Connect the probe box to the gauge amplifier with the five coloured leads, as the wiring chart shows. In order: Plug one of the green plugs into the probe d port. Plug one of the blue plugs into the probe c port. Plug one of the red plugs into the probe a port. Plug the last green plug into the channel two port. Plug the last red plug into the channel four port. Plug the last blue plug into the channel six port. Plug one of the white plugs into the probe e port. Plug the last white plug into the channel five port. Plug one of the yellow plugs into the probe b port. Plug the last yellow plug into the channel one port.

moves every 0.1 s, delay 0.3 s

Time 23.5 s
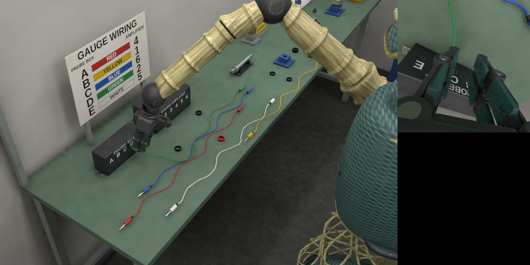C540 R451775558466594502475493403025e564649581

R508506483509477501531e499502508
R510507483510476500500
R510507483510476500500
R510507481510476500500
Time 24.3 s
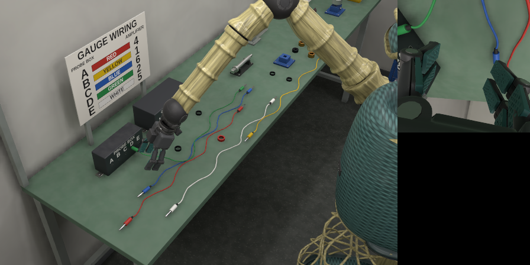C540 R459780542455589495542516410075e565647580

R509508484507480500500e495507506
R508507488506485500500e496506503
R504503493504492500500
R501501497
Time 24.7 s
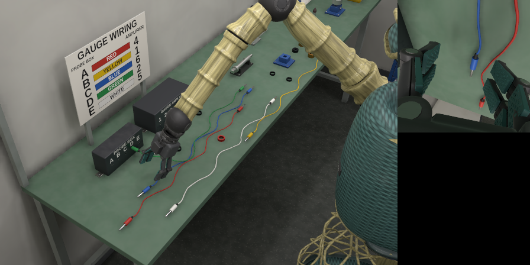C540 R463784533458590493569527433075e563650581

hold
hold
R497503499500501495460
R494507498501502489460
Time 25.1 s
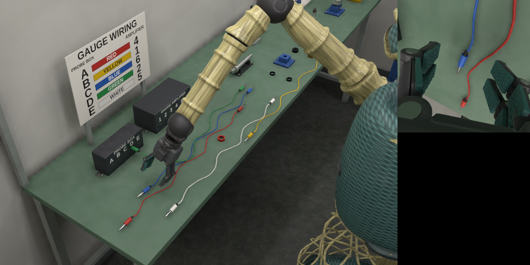C540 R464785531459591493576530442075e562651581

R490512499502503483460
R488514498503504480473
R490514497503504479500
R492514496503504480500
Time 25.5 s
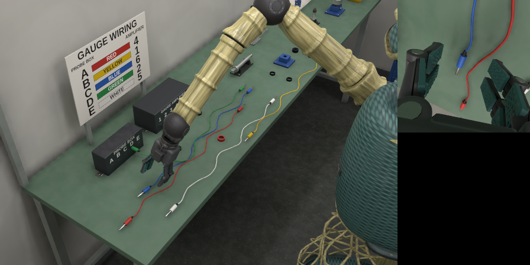C540 R462787531469595495577522440044e557661588

R494515498502502487500
R496517499501501495500
R498514499
R500511499e496508501
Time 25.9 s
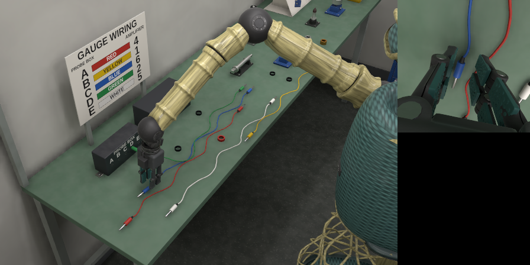C540 R458794530498600500577501436030e547677586

R500507500e498505503
hold
hold
hold
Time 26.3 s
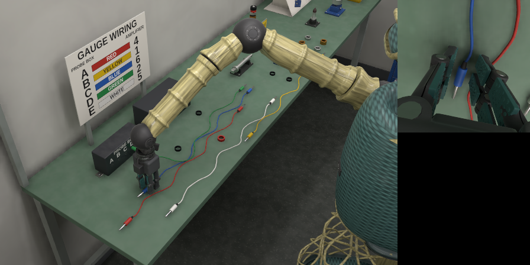C540 R458799530500600500577500436030e545681586

hold
hold
hold
R500499499500500500470
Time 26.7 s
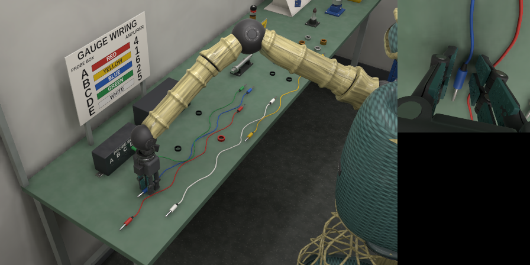C540 R457800530500600500577500436030e545681586

hold
R500500500
hold
R500499500
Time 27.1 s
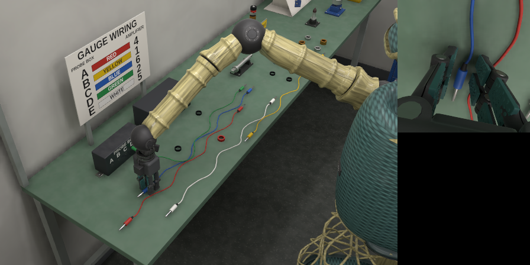C540 R457799530500600500577500436020e545681585

R500490500
R499478499
R495468494499501501500
R489464488499502502500
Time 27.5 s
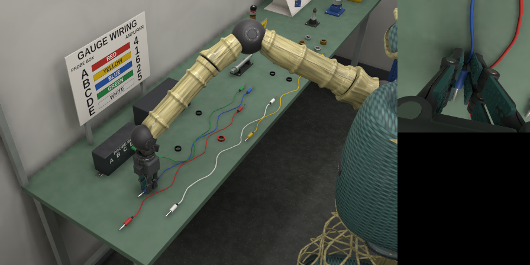C540 R457799530500600500577500436012e545680585

R482471482496506507500
R478481477493512514500e506487495
R472488472490515519500
R467489467490516520500
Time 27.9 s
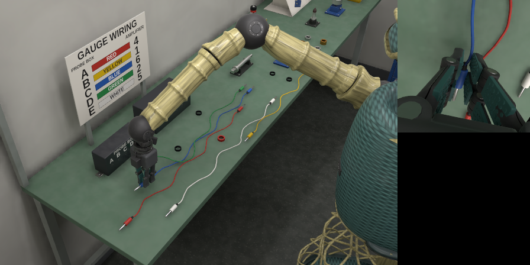C540 R454785526497600499575501434012e547674583

R467491467490516520500
R470491472490516520500
R479492486491518516500
R489494500491520509500
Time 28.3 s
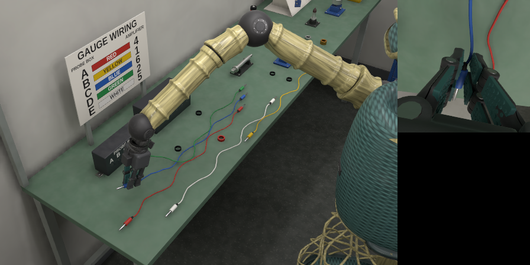C540 R441780514470595490557509419012e549669574

R499498514492521501500
R507500526493523495500
R514501535494524492500e508489506
R519501540494524491500
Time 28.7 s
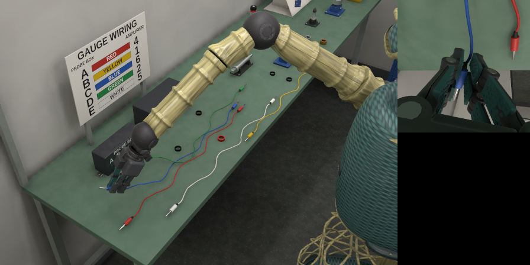C540 R433777510451586489531506405012e552662562

R520502543493524490500
R520502544493524490500
R520503544494524490500
R520503543494524490500
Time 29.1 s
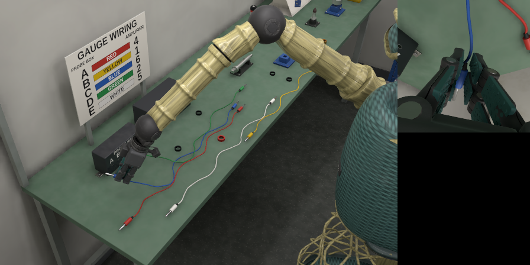C540 R440778525458591496496494400012e556656566

R516503537494522490500
R511507531494520490500e498506520
R503517525497513487500e487521519
R496525523500505483500e477536516
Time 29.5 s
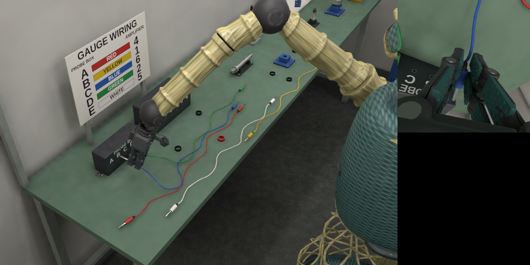C540 R448779544470595499460487409012e559653574

R492527517501501484500e474541509
R491524510501500487500
R495513504501500492500
R498504501
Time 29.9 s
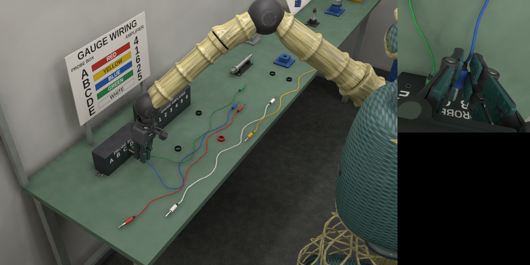C540 R449787555491600499444494417012e551666580

hold
hold
hold
R499499500
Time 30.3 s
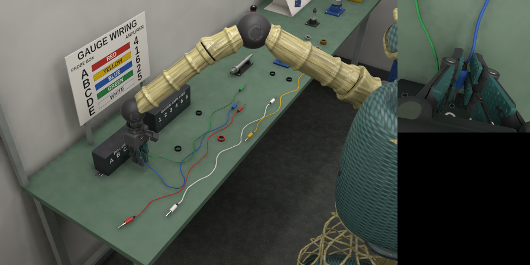C540 R447792557501600500444500417012e548673580

R497498501
R496498502
R495500502
R495500503
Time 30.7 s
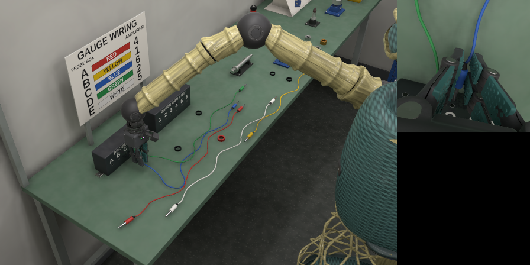C540 R447792557500600500444500417012e548673580

R496500503
R496499503
R496500503
R495500503
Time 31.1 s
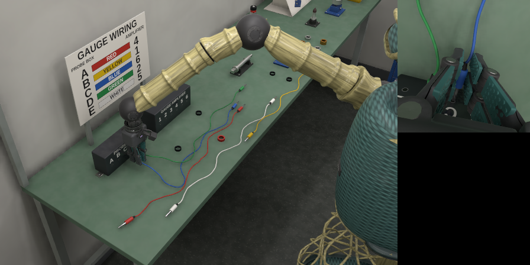C540 R445791558500600500444500417012e547674580

R495500503
R496499502
R495499503
R494500504
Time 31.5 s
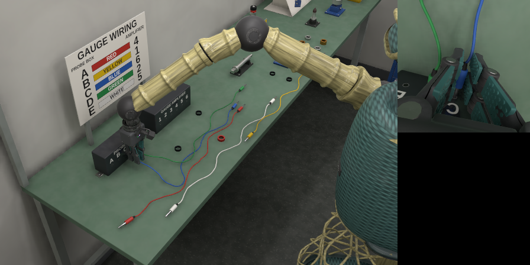C540 R443791559501600500444500417012e546676581

R494500504
R494500503
R493500504
R492500504
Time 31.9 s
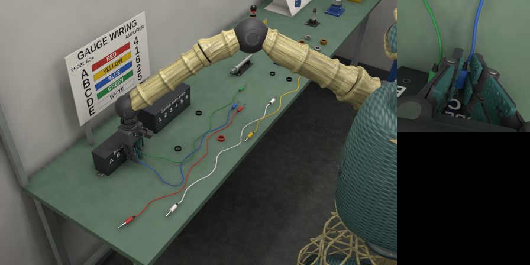C540 R441791561501600500444500417012e545678581

R491500505
R492500505
R493500504
R494500503
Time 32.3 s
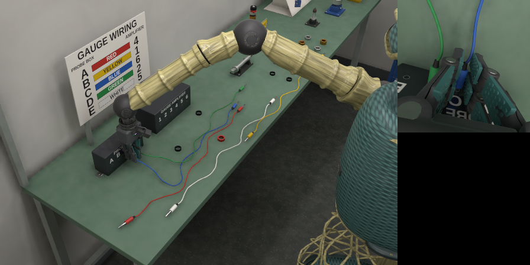C540 R440791562501600500443501418012e544680581

hold
hold
R498500501
R502500499
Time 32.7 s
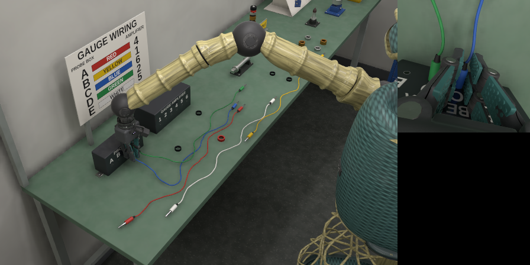C540 R439791562502600500443501418012e544681581

R502500498
hold
hold
R501499499500500500513
